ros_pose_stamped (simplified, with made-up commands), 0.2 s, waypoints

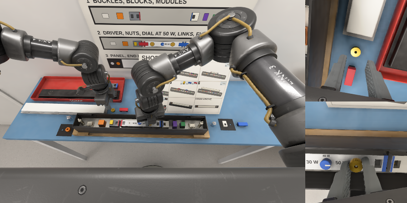R 370 12 926, 0 0 -100, 23 -97 0, 21. L 472 216 919, 0 0 -100, 100 -3 0, 32. Base. Head 0 57. Camera 120 0 1492, 54 0 -84, 0 -100 0
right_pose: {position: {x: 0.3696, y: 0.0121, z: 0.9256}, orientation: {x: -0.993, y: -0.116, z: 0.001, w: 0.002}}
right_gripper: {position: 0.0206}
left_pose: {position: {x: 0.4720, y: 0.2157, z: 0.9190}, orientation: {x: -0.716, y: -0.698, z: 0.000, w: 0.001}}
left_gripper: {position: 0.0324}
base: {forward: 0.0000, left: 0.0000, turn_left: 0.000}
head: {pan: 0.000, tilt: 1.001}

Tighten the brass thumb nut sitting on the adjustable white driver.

right_pose: {position: {x: 0.3687, y: 0.0122, z: 0.9264}, orientation: {x: -0.993, y: 0.119, z: 0.001, w: 0.002}}
right_gripper: {position: 0.0117}
left_pose: {position: {x: 0.4720, y: 0.2156, z: 0.9187}, orientation: {x: -0.716, y: -0.698, z: 0.000, w: 0.001}}
base: {forward: 0.0002, left: 0.0000, turn_left: 0.000}
